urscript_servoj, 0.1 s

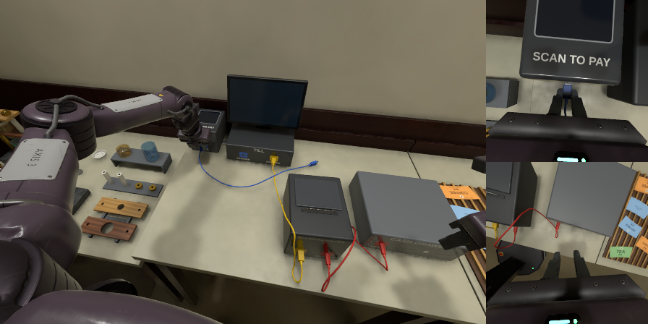R joints 128 62 -121 118 -79 9 109, 452 -281 234, 17 0 -99, 56 -82 10, 25. L joints 83 50 -103 59 -51 -4 114, 648 437 57, 36 9 -93, 22 -97 0, 16. Torso joints 740. Base. Camera 123 30 651, 63 27 -73, 39 -92 0
servoj([2.2412, 1.0770, -2.1167, 2.0586, -1.3752, 0.1572, 1.8961]) # right
rq_move(196) # right
servoj([1.4454, 0.8685, -1.8056, 1.0363, -0.8970, -0.0654, 1.9933]) # left
rq_move(218) # left
set_torso([0.740])
set_base([0.000, 0.000, 0.0000])

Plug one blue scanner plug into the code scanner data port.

servoj([2.2345, 1.0645, -2.1175, 2.0447, -1.3705, 0.1598, 1.8940]) # right
servoj([1.4320, 0.8092, -1.8051, 0.9286, -0.8612, -0.0428, 1.9655]) # left
rq_move(255) # left
set_base([0.000, 0.000, -0.0001])
